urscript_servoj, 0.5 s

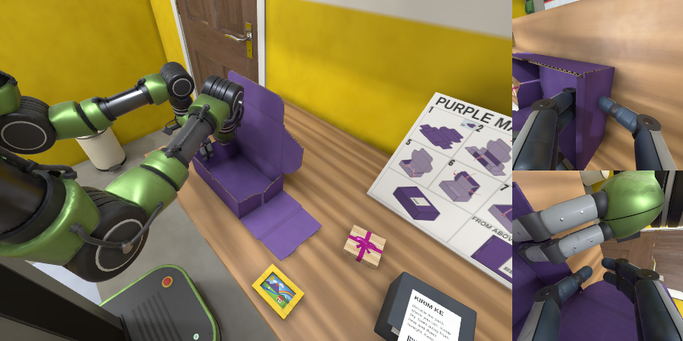R joints -26 9 92 12 -88 -45, 530 117 939, 26 81 -53, 16 51 85, 13, tips 0 -16 146, 12 14 146, -12 15 146. L joints -8 -1 100 -8 -99 -83, 466 109 867, 1 -53 -85, 0 85 -53, 12, tips 0 9 141, 12 -20 148, -12 -20 147. Torso joints 716. Base. Camera 247 -448 1371, 42 56 -71, 78 -63 -3
servoj([-0.4583, 0.1515, 1.6112, 0.2177, -1.5358, -0.7860]) # right
rq_move(229) # right
set_thumb([0.000, -0.016, 0.146]) # right
set_index([0.012, 0.014, 0.146]) # right
set_middle([-0.012, 0.015, 0.146]) # right
servoj([-0.1423, -0.0184, 1.7402, -0.1409, -1.7196, -1.4469]) # left
rq_move(231) # left
set_thumb([0.000, 0.009, 0.141]) # left
set_index([0.012, -0.020, 0.148]) # left
set_middle([-0.012, -0.020, 0.147]) # left
set_torso([0.716])
set_base([0.000, 0.000, 0.0000])

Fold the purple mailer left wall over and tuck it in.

servoj([-0.4581, 0.1507, 1.5761, 0.2186, -1.5019, -0.7914]) # right
rq_move(228) # right
servoj([-0.1411, -0.0177, 1.7292, -0.1389, -1.7116, -1.4453]) # left
rq_move(255) # left
set_thumb([0.000, 0.007, 0.141]) # left
set_index([0.012, -0.007, 0.143]) # left
set_middle([-0.012, -0.007, 0.143]) # left
